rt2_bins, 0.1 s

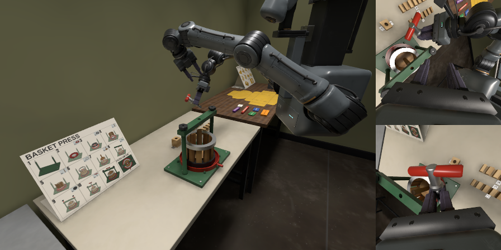R 505 -217 305, 34 31 -89, 13 -95 -28, 14. L 504 -125 479, -47 -38 -79, -80 -19 57, 44. Base. Camera 465 823 664, 8 -90 -44, -100 -8 -2

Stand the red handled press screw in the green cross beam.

0 124 133 137 125 120 140 255 128 128 128 128 128 128 137 128 128 128
